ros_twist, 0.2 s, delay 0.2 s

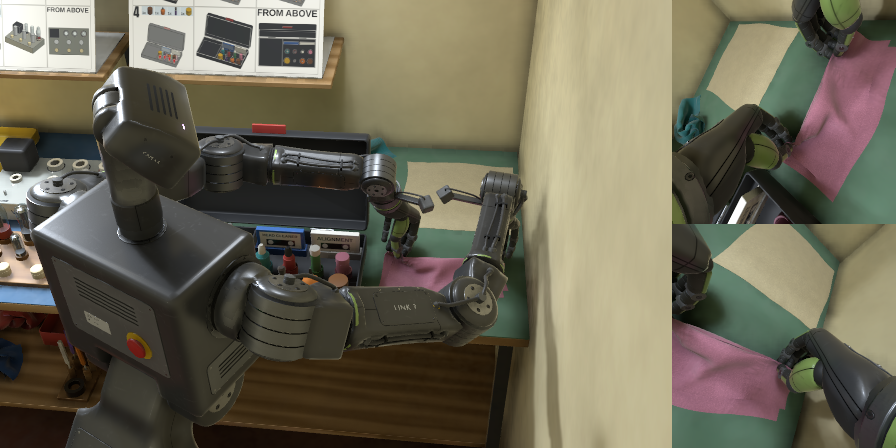R 620 -276 847, -25 -10 -96, 90 34 -26, 0, tips 17 49 120, 21 63 124, 4 64 124, -12 63 122, -28 64 109. L 550 -113 848, -28 1 -96, -96 8 28, 0, tips 17 -44 122, 21 -57 125, 4 -56 125, -13 -52 121, -28 -54 109. Base. Camera -541 -741 1953, 63 45 -63, 56 -83 -4

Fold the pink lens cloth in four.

right_twist: {linear: {x: 0.000, y: 0.000, z: 0.000}, angular: {x: 0.00, y: 0.00, z: 0.00}}
right_gripper: {position: 0.012}
right_thumb: {thumb_x: -0.005, thumb_y: -0.119, thumb_z: 0.035}
right_index: {index_x: 0.002, index_y: 0.051, index_z: 0.016}
right_middle: {middle_x: 0.000, middle_y: 0.023, middle_z: 0.008}
right_ring: {ring_x: 0.000, ring_y: 0.025, ring_z: 0.000}
right_little: {little_x: 0.000, little_y: 0.030, little_z: 0.000}
left_twist: {linear: {x: 0.000, y: 0.000, z: 0.000}, angular: {x: 0.00, y: 0.00, z: 0.00}}
left_gripper: {position: 0.003}
left_thumb: {thumb_x: -0.009, thumb_y: 0.113, thumb_z: 0.035}
left_index: {index_x: 0.005, index_y: -0.071, index_z: 0.020}
left_middle: {middle_x: -0.003, middle_y: -0.053, middle_z: 0.010}
left_ring: {ring_x: 0.000, ring_y: -0.055, ring_z: 0.000}
left_little: {little_x: 0.000, little_y: -0.048, little_z: 0.005}
cmd_vel: {linear: {x: 0.000, y: 0.000}, angular: {z: 0.00}}
